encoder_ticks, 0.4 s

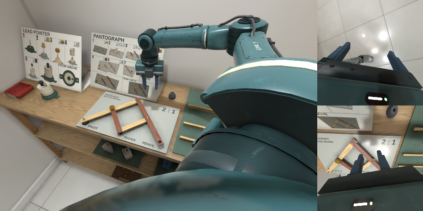R joints 86 69 -98 88 89 -78 70, 463 -436 991, 0 0 -100, -79 -62 0, 40. L joints 29 6 -119 31 66 -59 138, 200 254 547, -31 47 -82, 92 -6 -38, 110. Torso joints 497. Base. Head -48 46. Camera 82 -60 1425, 46 -52 -72, -75 -66 0
3023,2836,938,3045,3062,1158,2850,40,2373,2120,697,2402,2795,1377,3623,110,497,0,0,2048,1497,2576

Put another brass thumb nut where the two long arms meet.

2986,3023,942,3101,3062,1194,2345,40,2373,2120,697,2401,2795,1377,3622,110,497,0,0,2048,1497,2576
